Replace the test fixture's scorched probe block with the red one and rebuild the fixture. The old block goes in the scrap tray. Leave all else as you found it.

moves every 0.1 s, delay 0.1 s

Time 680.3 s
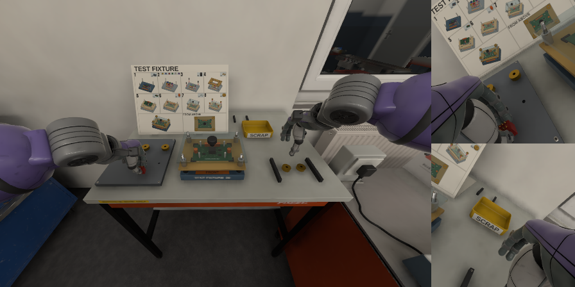C540 R558575341500600500508500600055t515511624i524582626m507582626r490540566e612520265 L439589326500600500514500401011t515466624i524440626m506440625r490458557e381537257 E500540

hold
hold
hold
L500499501500499500500t501491497i499505498m500505498
L500499501500498500500t501500500i500501500m500501500
L500500500500498500500t500501500i500499500m500499500
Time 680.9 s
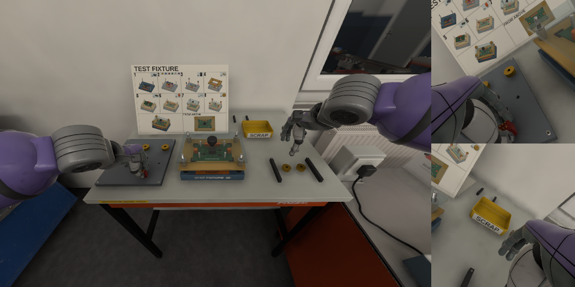C540 R558575341500600500508500600055t515511624i524582626m507582626r490540566e613520265 L440590325500600500514500401011t515467624i524440626m506440625r490458556e381538257 E500540

L500500500t500501500i500498500m500498500
L500499500t500501500i500497500m500497500
L500497500t500502500i500497500m500497500
L500491500500499500500t500507500i500492500m500493500r500501504
L500482500500498500500r500501505
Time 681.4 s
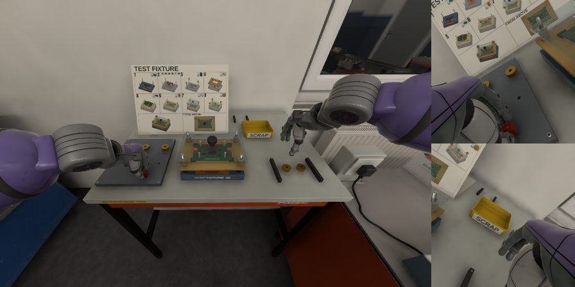C540 R558575341500600500508500600055t515511624i524582626m507582626r490540566e613520265 L440590325500600500516500401017t515469625i524437626m506437626r490458556e381537257 E500540

L501469500500497500500r500501505
L502458500500497500500t500501500i499500500m500499500r500501506
L505450501500497500500t500505500i499496500m500495500e504482510
L508448503500497500500t500506500i500495500m500494500e508479515
L514448505500497500500r500500502
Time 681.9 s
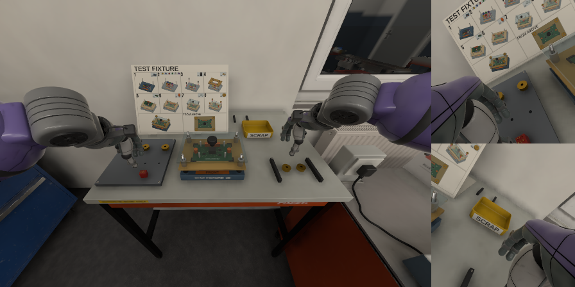C540 R558575341500600500508500600055t515511624i524582626m507582626r490540566e613520265 L441572325500600500521500402030t515476625i523430626m506430626r490460564e382532260 E500540

L521451506500497500500r500500501
L530461509499498501500
L539469512499498500500
L547481514500497500500e539484540
L550492515500497500500e543484535
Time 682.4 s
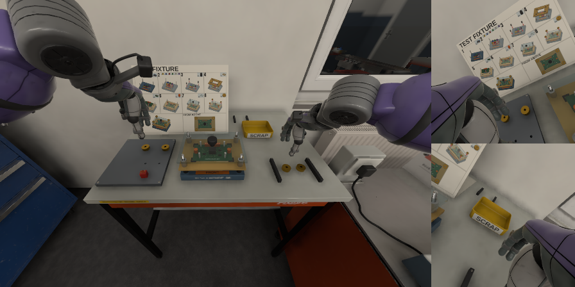C540 R558575341500600500508500600055t515511624i524582626m507582626r490540566e613520265 L454549330500600500525500403040t515481625i524426626m506425626r490460566e394522276 E500540

L552497515500497500500e543481530
L553499515501497500500e546483527
L552500516501497500500e547482522
L549505515500497500500e547485518
L542518513501498500500e540497515
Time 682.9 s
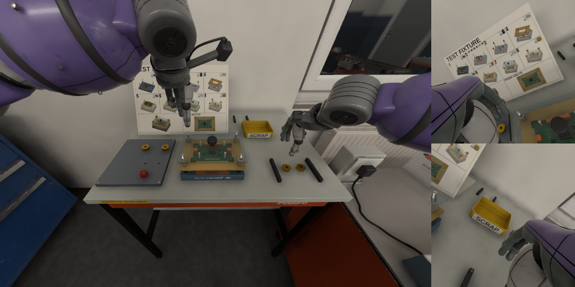C540 R558575341500600500508500600055t515511624i524582626m507582626r490540566e613520265 L484547339500600499532499405041t515481625i524426626m506425626r490460566e423511294 E500540

L531533509501498500500e527513512
L518544505501498499500e515521509
L508546503501498499500t500496500i500504500m500504500e507523506
Re499499501 L503537501t500494500i500506500m500506500
L500525500500499500500t500494500i500506500
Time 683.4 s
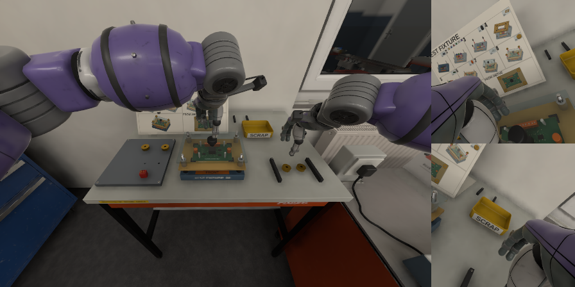C540 R558574341500600500508500600055t515511624i524582626m507582626r490540566e613520265 L496563342500600500535500406039t515481625i524426626m506426626r490460566e432518298 E500540

L500510500t500495500i500506500m500506500
Lt500495500i500506500m500506500
L500500500t500495500i500507500m500506500
Lt500498499i500502499m500502499
Lt501487497i499506498m500506497r500500499
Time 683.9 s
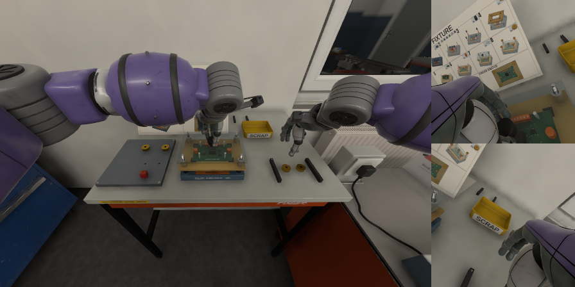C540 R558575341500600500508500600055t515511624i524582626m507582626r490540566e613520265 L496570342500600500536500407025t515475625i524435626m506434626r490460566e432521298 E500540

Lt502475492i498512496m500511495r500500497
Lt503468487i497516494m499515493
L500499500t503469488r500500497
L499497500t503469488i497517494m499516493r500500497
L499490500
L500480500r500500497
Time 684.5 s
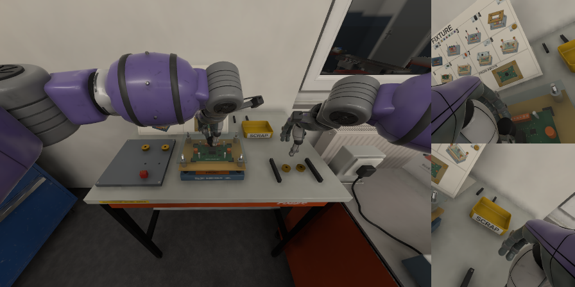C540 R558575341500600500508500600055t515511624i524582626m507582626r490540566e612520265 L496570342500600500536500407022t515472624i524436625m505435625r490460562e432521298 E500540

L500467500
L499455500r500499497
L494448501
L487449503
L471464507r500499498e481483490
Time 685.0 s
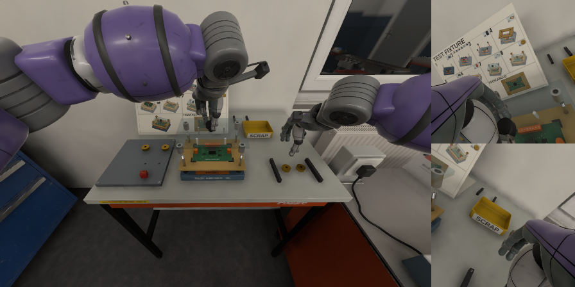C540 R558575341500600500508500600055t515511624i524582626m507582626r490540566e612520265 L495553342500600500536500407022t515472624i524436625m505435625r490459558e432513297 E500540

L457481510e468492487
L448492512e461501485
L447497512e461506484
L448499512e464507483
L448499513e467506482
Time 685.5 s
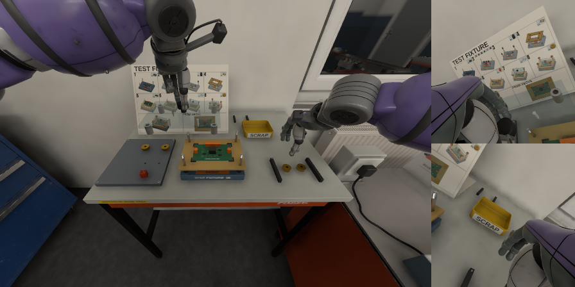C540 R558575341500600500508500600055t515511624i524582626m507582626r490540566e613520265 L473542347500600500536500407022t515472624i524436625m505435625r490458556e416510290 E500540

L447500513e470507482
L447501512e473507482
L449508512500501500500e474511482
L453516511e477513483
L460528510e481516486
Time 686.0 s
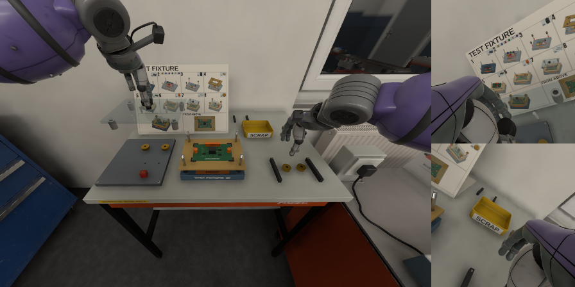C540 R558575341500600500508500600055t515511624i524582626m507582626r490540566e613520265 L443545355500600500535500406022t515472624i524436625m505435625r490458556e398516279 E500540

L469539507e483520488
L479545505e487519489
L485550503
L491550502
L495546501
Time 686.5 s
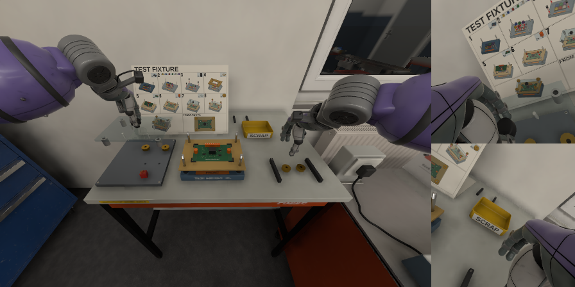C540 R558575341500600500508500600055t515511624i524582626m507582626r490540566e613520265 L430565358500600500535500406022t515472624i524436625m505435625r490458556e392525274 E500540

L499534500
L500522499
L500510499
hold
hold
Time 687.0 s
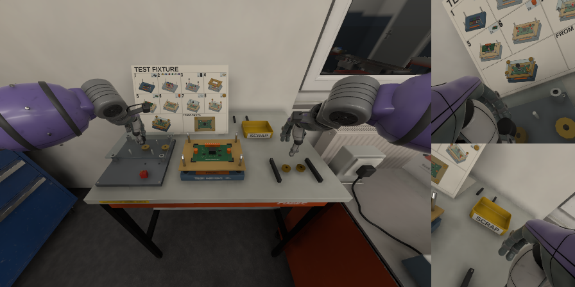C540 R558575341500600500508500600055t515511624i524582626m507582626r490540566e613520265 L428582358500600500535500406022t515472624i524436625m505435625r490458556e391532274 E500540

R493500501 L500500500500499500500t502476492i498513496m500512496r500499500
R484500501500501499500 L500500500500498500500t501492498i499504499m500504499
R470500502 L500499500t500501500i500499500m500499500r500501500
R460501502500502499500e475492529 L500497500t500501500i500499500r500501500
R453503503e470491533 L500490500t500501500i500498500m500498500e500493501
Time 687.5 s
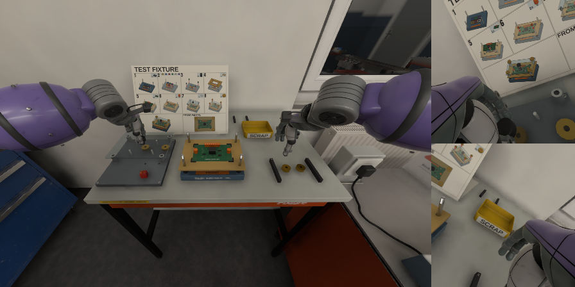C540 R549575341501600500509500600055t515511624i524582626m507582626r490540566e606518274 L428582358500600500537500407025t515474624i525434626m506433626r490458556e391532274 E500540

R452505503500501499500e467494532 L501482499t500502500i500498500
R456513502500501499500 L506469498501502499500t500505500i500494500m500495500r500500502
R464521502500501499500 L513463494500503498500t500502500i500497500m500498500r500501505
R480521501 L527472488500504498500t500506500i499493500m500493500r500501505
R493517500500501500500 L541486481500506498500t500510500i499490500m501489500r500501506
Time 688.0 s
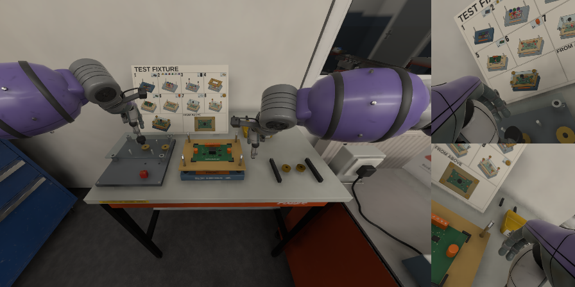C540 R528581342503600500512500599055t515511624i524582626m507582626r490540566e592518286 L431570357502600501535500406033t515478624i525430626m506429626r490459558e392527274 E500540

R499510500 L549495478500506498500t500511500i499489500r500501505e507497508
R500503500e500500499 L549502478500506497500r500500504e509498510
R500500500 L548512478500506497500e512501512
L543521480500506497500r500500501
L532533485499506497500r500500501
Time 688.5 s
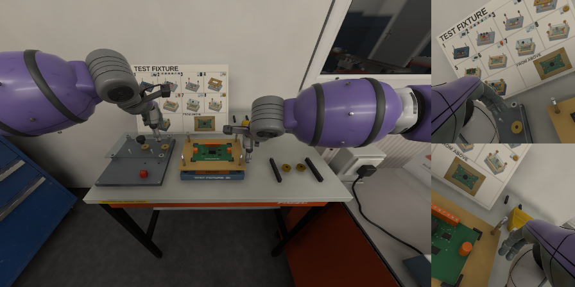C540 R526585343503600500512500599055t515511624i524582626m507582626r490540566e590520288 L455567346506600501524500403055t514489624i523418626m507418626r490460565e396525278 E500540

L521540491500506497500
L509534496500504498500
L503524498500503499500
L500511500
L499504500
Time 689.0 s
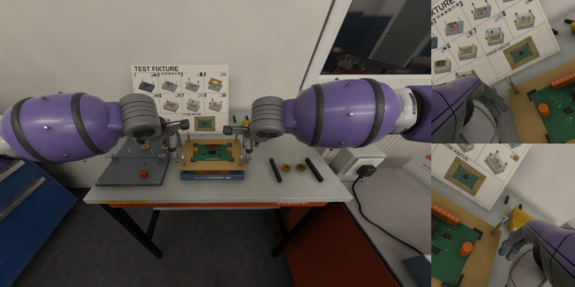C540 R526585342503600500512500599055t515511624i524582626m507582626r490540566e590520288 L466584341510600500516499401056t514489624i523418626m507418626r490460566e398534280 E500540

hold
hold
R496500500 L504500500
R493500500 L508500501
R492500500 L508500501
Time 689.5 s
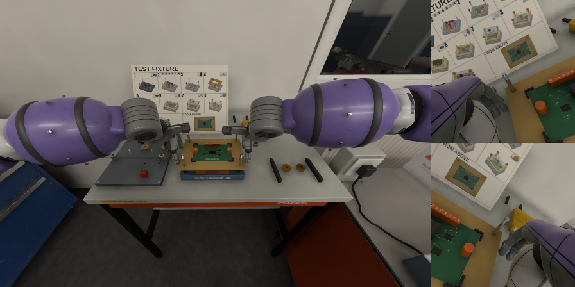C540 R525585342503600500512500599055t515511624i524582626m507582626r490540566e589520289 L467585342510600500515499401056t514489624i523418626m507418626r490460566e399534281 E500540

R492500500501500500500 L507500500t501499500e506498505
R494497499 L506498500500500499500e503495503
R496494499t505499501 L504494500t505499500m500499499
R496488500i502500500 L503488500t507500500i502500499
R496482500t507499501 L503481500t508500501i503500500
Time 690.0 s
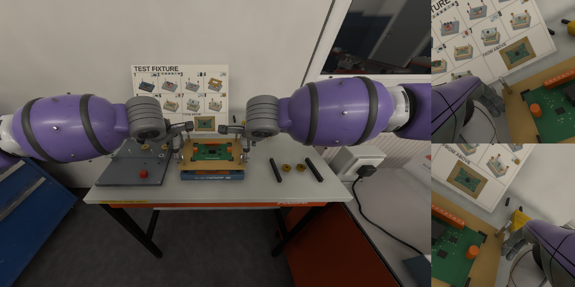C540 R524583342504600500513499599055t511512625i522582626m507582626r490540566e588519289 L468583342510600500516499401056t510488624i522417625m507418625r490460566e399532282 E500540

R497476499t507499500i503500500 L504475499t509500501i503500500
R497472499t508499500e499483497 L504472499t509500500
R496470500t509498500 L504469500t510500500
R496471499t509498500 L505470500i502501500
R498476499t509498500 L507476500t511501501
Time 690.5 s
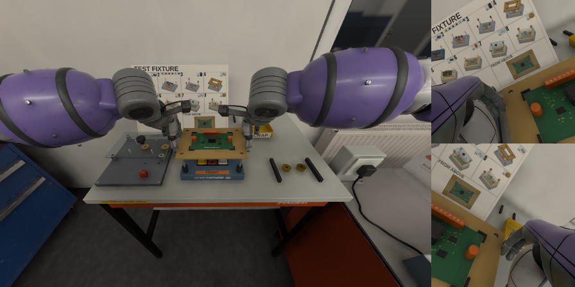C540 R524571343504600500513499599055t512512624i523583626m507582626r490540566e588514288 L468571342510600500516499401056t512488624i523417625m507417625r490460566e399528282 E500540

R503482499t509498500i503500499 L512483499i503501500
R515489497t510498500 L524489497t512501501e516491512
R528493495 L538492496t512501500i502502500e527490519
R539496494t510497500 L550495494t513501500
R545498493t511497500i502499500 L555497493
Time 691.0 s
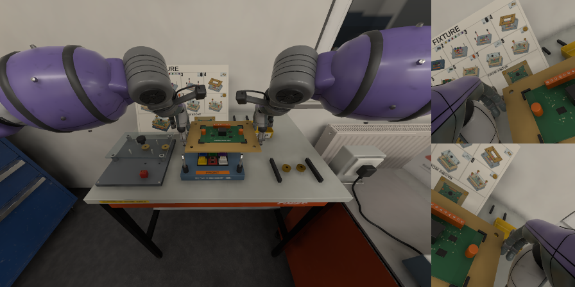C540 R534565341504600500513499599055t513512624i524583625m507582626r490540566e595512282 L477565341510600500516499401056t512489625i524418625m507417625r490460566e405524286 E500540

R548499493 L558498492t513500500
R547499493e530507466 L558498492t513500500e549493522
R547499493i502500501e526506465 L558498493t514500500
R548498492t512497501 L559498493i501501500
R548498492 L559498492t515500500
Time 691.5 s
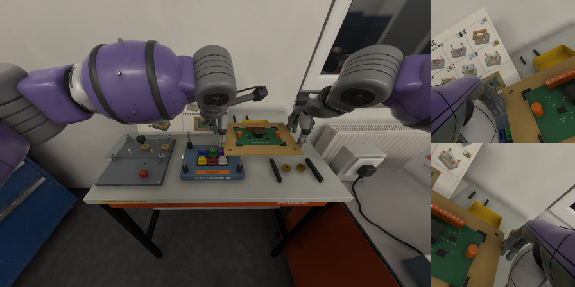C540 R562564338503600500513499599056t514512624i524582625m507582626r490540566e612516264 L505564337509600500516498401056t513489624i524418625m507417625r490460566e427521297 E500540

R548499493t512497500 L559499492t515500499
R546504493 L557503492e554498504
R545509493t512497500 L556509492t516500499e554502501
R537522494t513497500 L549521493e547511499
R529535496 L540534494t516500500e538519498
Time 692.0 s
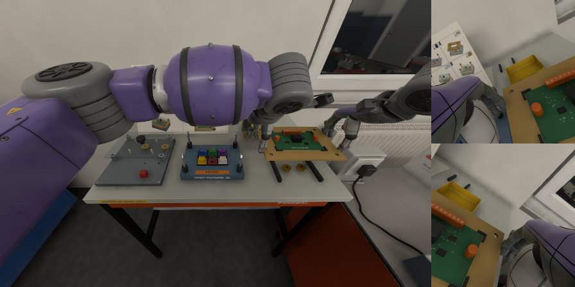C540 R591569334503600500513499599056t514511624i524582626m507582626r490540566e622524244 L534569334509600500515498401056t513489624i524418625m507417625r490460566e458523300 E500540

R515543498 L526542497t517500500e525522498
R505547498 L516546497e515531498
R498541499 L509541498i500501500e508533498
R495534499 L507534498t517500500e506528497
R494522500t513498500 L506521499e505519497
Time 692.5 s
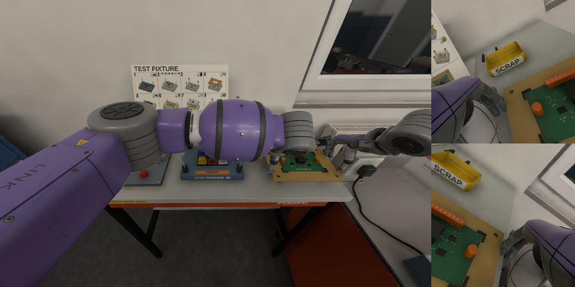C540 R597589334504600500512500599056t514511624i524582626m507582626r490540566e623528241 L540589333509600500515498401056t514489624i524418625m507417625r490460566e464535300 E500540

R493514500i501499499 L505513498t518499500e504515497
R493507500 L505506498i501500500
hold
Ri501500500
Rt514497499 Lt518499500
R495500500500499500500 L505499499500500499500
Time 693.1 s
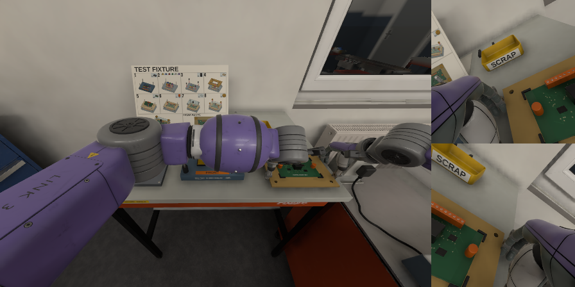C540 R597595334504600500512500599056t514512624i524582625m507582626r490540566e623529243 L540595333509600500515499401056t514489624i524418625m507417625r490460566e464542299 E500540

R501500500500493497500 L498499499500506499500
R507500500501487493500t514495500i501502500m500502500 L491499499500512499500t518501499i500498500m500498500
R509499500502485491500t510495500 L489498499500515499500
R508497499502486491500t504496500 L491496500500514500500t508502499
R505490499502491495500t494499501i499501501m500501500 L495491500501507501500t495502500
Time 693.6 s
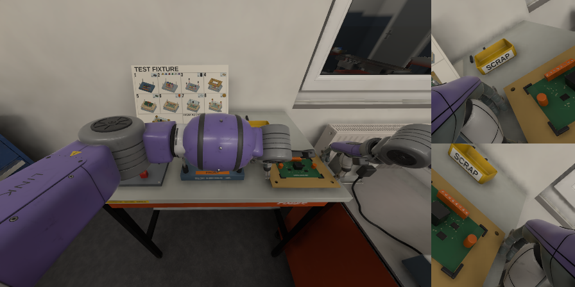C540 R601595334515599504491498600062t528507624i525584625m507584626r490540566e624530240 L536594333510599498494499400059t532490624i524416625m507416625r490460566e454541300 E500540

R500482500502497500500t489502501 L497484500503501501500t488501501
R494469500502501502500t489503500i499500500 L493472499503498501500t486501501e494483502
R488459500503501502500i500498500m500497500 L484464499503497501500t489497500i500503500m500503500e487478502
R476457500503501502500t497507500i500492500m500491500 L470471497503497501500t494491500i500509500m500508501e475481501
R464462501502501502500t499512500i500488500m500488500 L456485496503497502500t497488500i500512500m500512501e463489499
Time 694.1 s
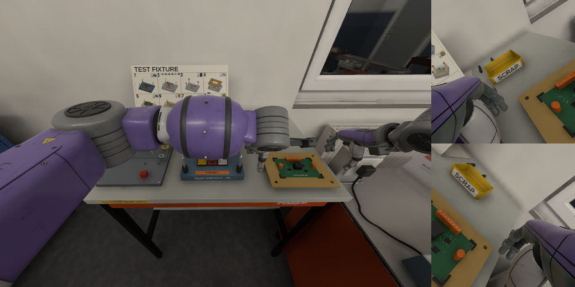C540 R595578334513599509490493599056t516510624i524582626m507581626r490540566e624528238 L529581332508600504496504400054t516488624i524420625m507419625r490460566e447533301 E500540

R454474502502501502500t499512500i500488500m500487500e495490519 L448495496503497502500t499489500i500512500m500512500e454495495
R448485502502501502500t500510500i500488500m500489500 L446498496503497502500t499491500i500505500m500506500e451498491
R446494501502501502500t500509500i500494500m500494500 L448500496502497501500t500497500i500504500m500505500e453499488
R444500501502501502500t500500499i500498499m500498499 L447502495502497502500t500497500m500503500e452499485
R445500502502501502500t500506499i499495499m500495499r500500499 L448501496503497502500t500497499i499504499m500503499e454499482
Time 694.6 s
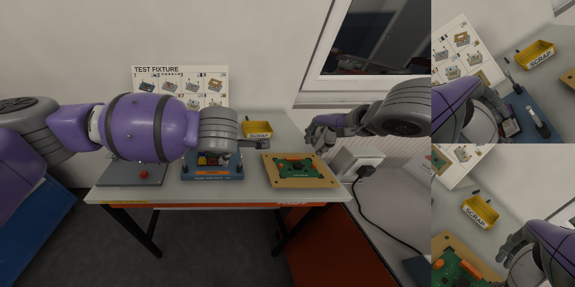C540 R568570335510599512492488599026t515525624i524567626m507566625r490540566e620523251 L501579330505599510501510401030t515476625i524431625m507431626r490460566e422531296 E500540

R444500502502500503500t500503500i500498500m500499500r501500500 L447500496503497502500t500498500i500501500m500501500e454499478
R445500502502500503500t500505499i500498499m500498499r500500499 L448500496503497502500e454500474
R445500501503501502500t500499500i500501500m500502500r500500501 L448501495503497501500e457498470
R444500501503501502500t500500501 L448501495503497501500
R445501501502501502500t500500501e464492540 L448501496502497502500
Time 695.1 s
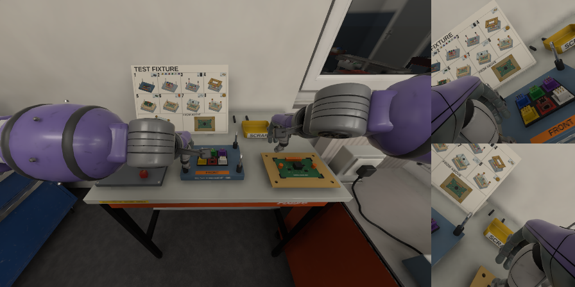C540 R541570335507598516494484599022t515528624i524565625m507564625r490540566e610519269 L475579328503599516506516401027t515474625i524432625m507432626r490460566e402531284 E500540

R446500502502501502500 L448500496502497502500
R445500502503501502500 L449501496503497501500
R444500501503500502500e454499533 L450503495503497501500
R446502501502500502500e454497528 L454503496503497502500
R449507501502501503500e453503525 L466505497503497502500
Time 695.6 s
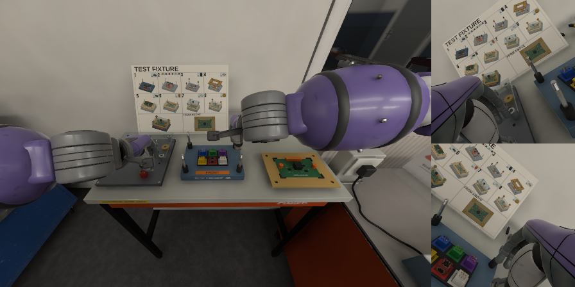C540 R511570336504598521496480598022t515528624i523565625m507565625r490540566e588517288 L448580326499598521511521403027t515474625i524432625m507432626r490460566e383532262 E500540

R457514501503501503500e459509520 L480507498503497501500
R473519501503500502500 L491505499
R489519500502500502500
R498510500
R500505500501500501500
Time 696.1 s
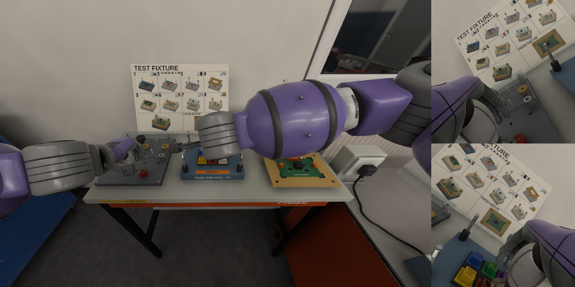C540 R496577336500597524498476597022t515528624i523565625m507565625r490540566e571521297 L440581325497597524513525404027t515474625i524432625m507432626r490460566e378532252 E500540

R500500500
hold
R501501500 L500502500
R501509500 L500509500
R500517500t500503500i500498500m500498500 L501517500500499500500t500497500i500503500m500504500
